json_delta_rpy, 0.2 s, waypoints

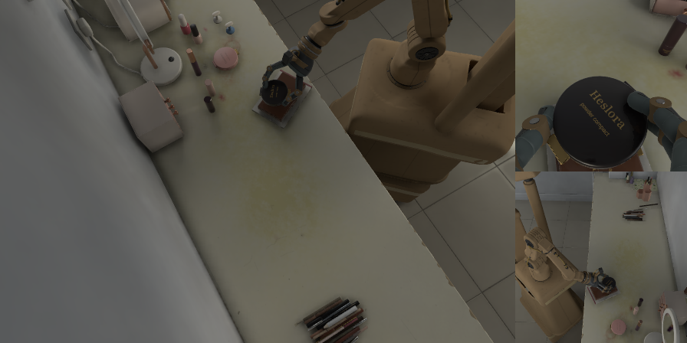R 396 200 79, 47 66 -58, 85 -52 9, 59, tips 0 -41 122, 10 27 123, -10 39 124. Camera 242 667 982, 15 -26 -95, -96 -27 -8

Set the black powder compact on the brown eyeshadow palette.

{"arm": {"position": {"x": -17.7, "y": -28.3, "z": -4.9}, "rotation": {"roll": 1.0, "pitch": -1.1, "yaw": 4.5}, "grip": 0.42, "thumb": {"thumb_x": 0.0, "thumb_y": 8.1, "thumb_z": 0.0}, "index": {"index_x": 0.0, "index_y": -2.5, "index_z": -0.1}, "middle": {"middle_x": 0.0, "middle_y": -14.1, "middle_z": -1.0}}}
